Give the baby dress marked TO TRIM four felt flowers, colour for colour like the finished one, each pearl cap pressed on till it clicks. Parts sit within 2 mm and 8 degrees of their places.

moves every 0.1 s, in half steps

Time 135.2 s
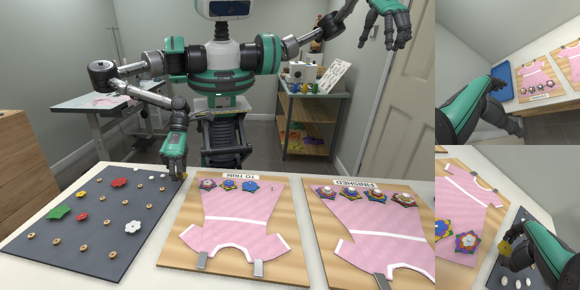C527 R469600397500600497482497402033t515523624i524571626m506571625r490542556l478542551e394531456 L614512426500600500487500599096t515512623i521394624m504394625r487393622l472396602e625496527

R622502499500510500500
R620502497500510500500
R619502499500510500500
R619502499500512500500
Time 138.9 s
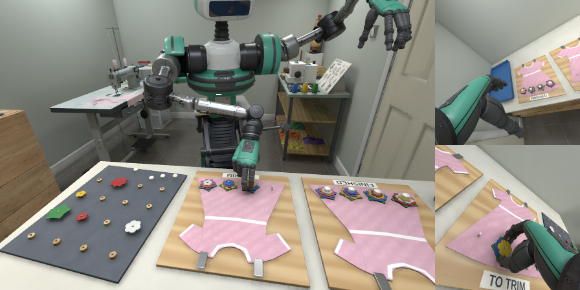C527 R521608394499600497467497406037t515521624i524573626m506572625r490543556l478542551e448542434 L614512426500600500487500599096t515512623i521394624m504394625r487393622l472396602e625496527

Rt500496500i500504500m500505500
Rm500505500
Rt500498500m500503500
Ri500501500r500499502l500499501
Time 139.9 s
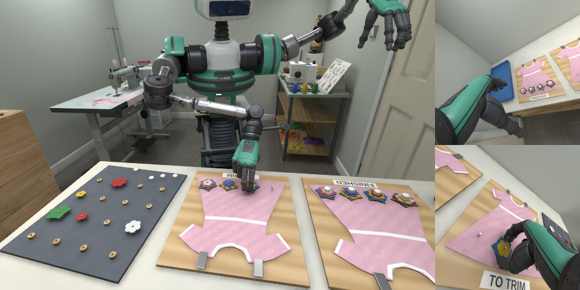C527 R521608394499600497467497406045t515517624i524577626m506577625r490541562l478540556e448542434 L614512426500600500487500599096t515512623i521394624m504394625r487393622l472396602e625496527

R499488501r500500502l500500502
R497468500r500500502
R475454493t500505500i500494500m500495500r500499503l501499503
R437458485
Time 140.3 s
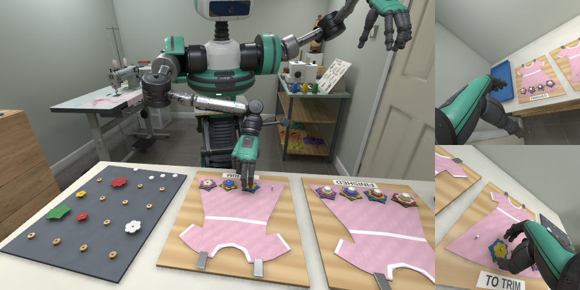C527 R520603393499600497467497406044t515517624i524576626m506576625r490541565l478539559e445539433 L615512426500600500487500599096t515512623i521394624m504394625r487393622l472396602e625496527

R403474478m500495500
R386488472t500501500m500499500
R382496470t500505499i499497499m500498499r500500499l500501499
R382498470t500499500i500499500m500499500r500501500l500501500
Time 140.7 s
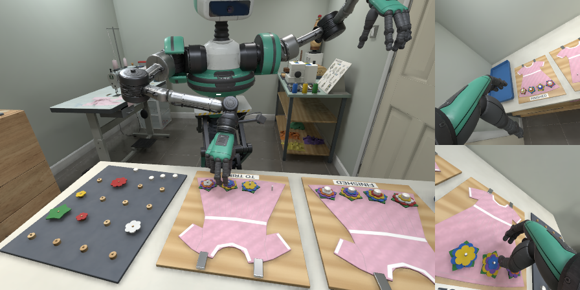C527 R498599388499600497467497406035t515522624i524570625m506572625r490540566l479539560e426536436 L614512426500600500487500599096t515512623i521394624m504394625r487393622l472396602e625496527

R384500472t500504500i500498500m500498500r500500499l500500499
R384500472t500500501i500502501m500500501r500500501l500500501
R384500472i500501500
R384500472
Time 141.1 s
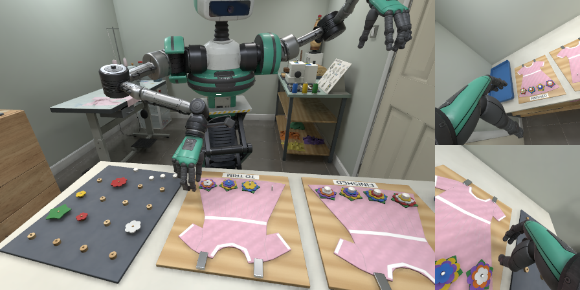C527 R475599383499600497467497406032t515523625i524570626m506571625r490540566l479539560e408533444 L614512426500600500487500599096t515512623i521394624m504394625r487393622l472396602e625496527

R382500470499500501500
R385498470
R385498470r500500499l500500499
R384498472
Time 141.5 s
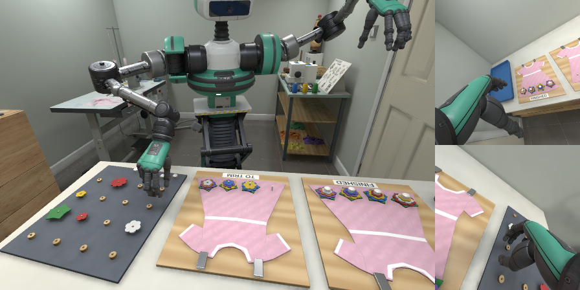C527 R454599378499600497467497406033t515523625i524570625m506571626r490540567l479539560e395531455 L614512426500600500487500599096t515512623i521394624m504394625r487393622l472396602e625496527

R382500470
R382500470
R382500470
R384500472
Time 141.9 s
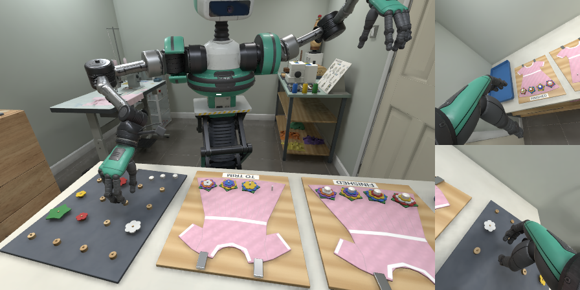C527 R427599372499600497467497406033t515523625i524570625m506571626r490540566l478539559e387530464 L614512426500600500487500599096t515512623i521394624m504394625r487393622l472396602e625496527

R386502472
R386506472
R400514475497500500500
R426520482
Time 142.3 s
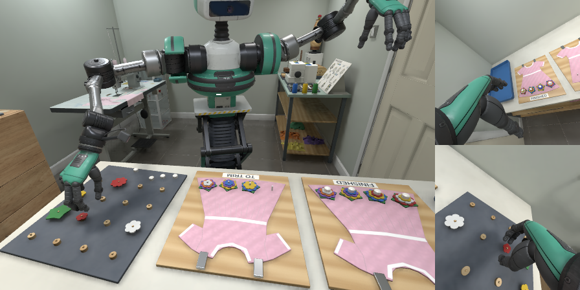C527 R407600367499600497467497406033t515523625i524570625m506571626r490540566l478539559e384530468 L614512426500600500487500599096t515512623i521394624m504394625r487393622l472396602e625496527

R455520490
hold
hold
hold
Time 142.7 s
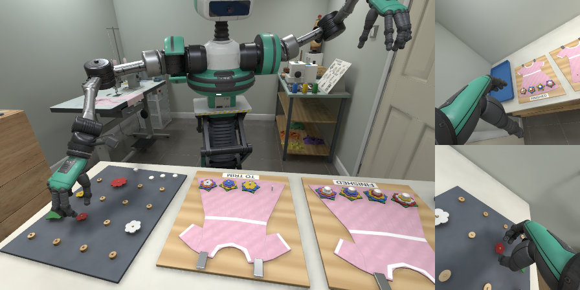C527 R399604365499600496467496406033t515523625i524570625m506571626r490540566l478539559e384531468 L614512426500600500487500599096t515512623i521394624m504394625r487393622l472396602e625496527

R500500500
hold
hold
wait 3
R502514496e506496489
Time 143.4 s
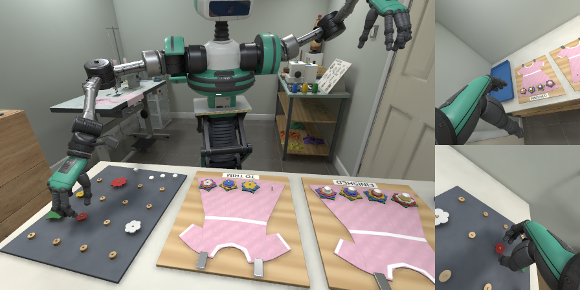C527 R399604365499600496467496406033t515523625i524570625m506571626r490540566l478539559e385531468 L614512426500600500487500599096t515512623i521394624m504394625r487393622l472396602e625496527

R502528490
R502530490
R502524496
R500514500
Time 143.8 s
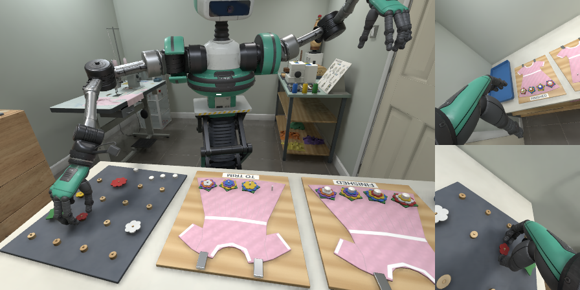C527 R399609363499600496467496406033t515523625i524570625m506571626r490540566l478539559e386531465 L614512426500600500487500599096t515512623i521394624m504394625r487393622l472396602e625496527

hold
hold
R500500500
Rt500506500i500495500m500494500
hold
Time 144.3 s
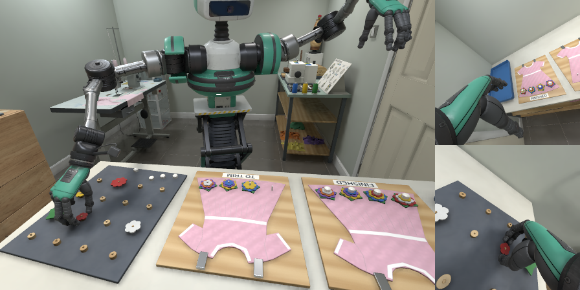C527 R399610363499600496467496406028t515526625i524568625m506569626r490540566l478539559e386532465 L614512426500600500487500599096t515512623i521394624m504394625r487393622l472396602e625496527

Rt500506500i500495500m500494500
Ri500495500m500494500
Rt499500500i500495500m500499500
Rt500504499i500499500m500498499
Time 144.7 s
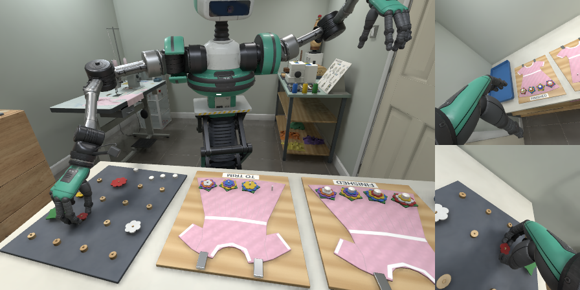C527 R399610363499600496467496406023t515526625i524563626m506565626r490540566l478539559e386532465 L614512426500600500487500599096t515512623i521394624m504394625r487393622l472396602e625496527

Rt500510497i499499499m500497498r500500499l501500499
Rt501514496i499497498m500494497r500500497l501500497
Rt501514496i499495498
Rt501512497r500500497
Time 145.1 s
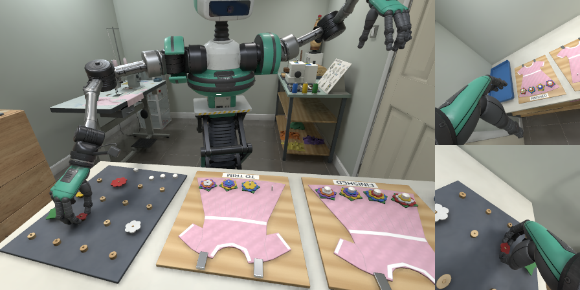C527 R399610363499600496467496406021t515529624i524565625m507565625r490540563l479539557e386532465 L614512426500600500487500599096t515512623i521394624m504394625r487393622l472396602e625496527

Rr500500497l501500498
Rl501500498
hold
R500496500r500500497l500500498
R501478501
R507458502
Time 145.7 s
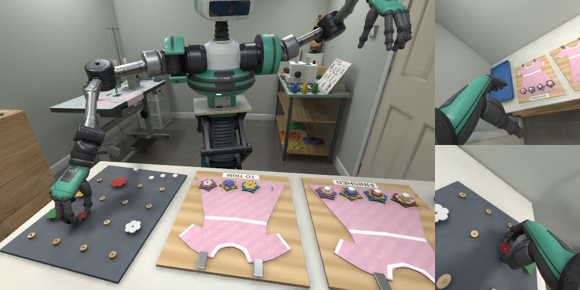C527 R399609364499600496467496406021t515529624i524564625m507565625r490540559l479539554e386531466 L614512426500600500487500599096t515512623i521394624m504394625r487393622l472396602e625496527

R534448510r500501498l500501498
R567452519
R597470527
R611490531r499501499l500501499
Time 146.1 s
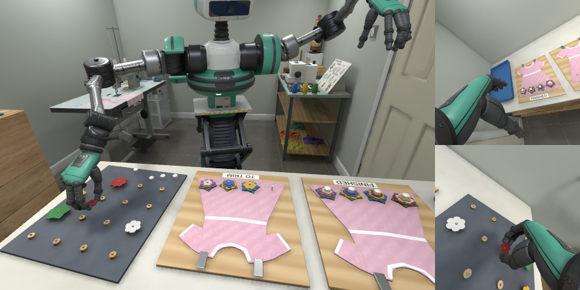C527 R411600367499600496467496406021t515529624i524564625m507565625r491540557l479540552e385529467 L614512426500600500487500599096t515512623i521394624m504394625r487393622l472396602e625496527

R616502531
R616504531
R616504531r500502499
R614502531e534504457
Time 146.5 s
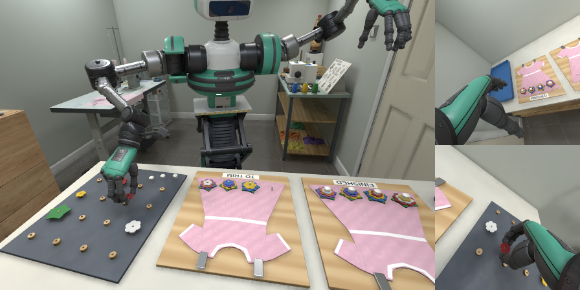C527 R434600373499600496467496406021t515529624i524564625m507565625r490541556l478541551e389531461 L614512426500600500487500599096t515512623i521394624m504394625r487393622l472396602e625496527

R614500531e540500452
R615500532
R615502532503500500500
R615502530
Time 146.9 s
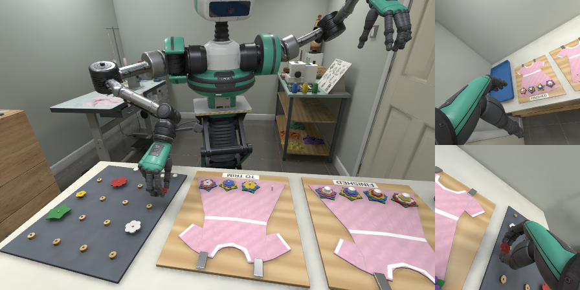C527 R458600379499600496467496406021t515529624i524564625m507565625r490543556l478541551e398532451 L614512426500600500487500599096t515512623i521394624m504394625r487393622l472396602e625496527

R615502532
R615502532
R615502532
R614502531
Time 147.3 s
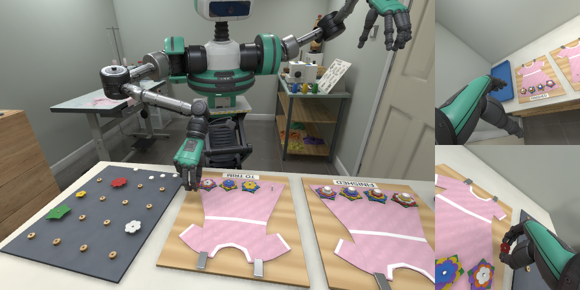C527 R478601384499600497467496406021t515529624i524564625m507565625r490543556l478541551e412535441 L614512426500600500487500599096t515512623i521394624m504394625r487393622l472396602e625496527

R614502531
R615500532
R614500531
R609502529
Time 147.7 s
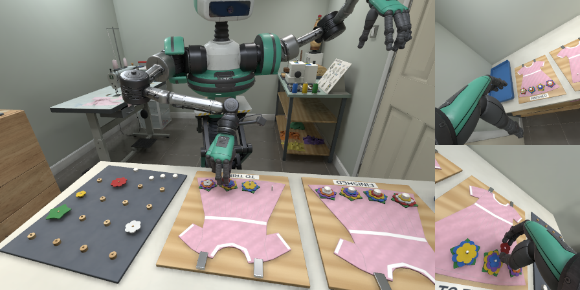C527 R504601391499600497467496406021t515529624i524564625m507565625r490543556l478541551e431538434 L614512426500600500487500599096t515512623i521394624m504394625r487393622l472396602e625496527

R588502524
R564500519
R534498510
hold
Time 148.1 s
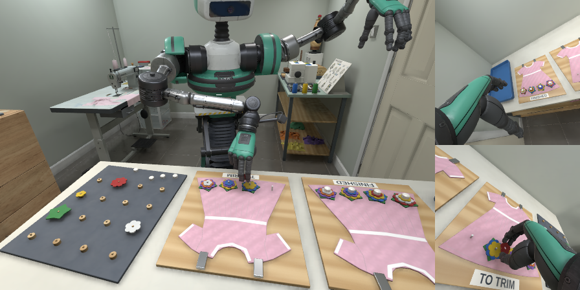C527 R518601394498600497467496406021t515529624i524564625m507565625r490543556l478541551e444539433 L615512426500600500487500599096t515512623i521394624m504394625r487393622l472396602e625496527

hold
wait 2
R500500500
hold
hold
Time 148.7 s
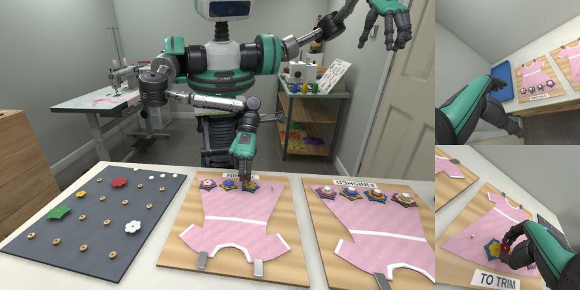C527 R519601394499600497467496406021t515529624i524564625m507565625r490543556l478541551e444539433 L615512426500600500487500599096t515512623i521394624m504394625r487393622l472396602e625496527

R506506500
R514514500
R518518499
R517518498
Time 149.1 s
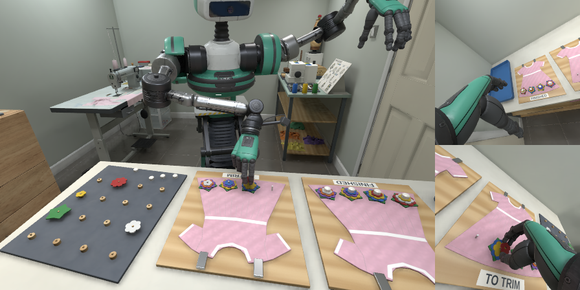C527 R521604394499600497467496406021t515529624i524564625m507565625r490543556l478541551e447540433 L614512426500600500487500599096t515512623i521394624m504394625r487393622l472396602e625496527

R510514499
R499510499
R493508498
R494506497
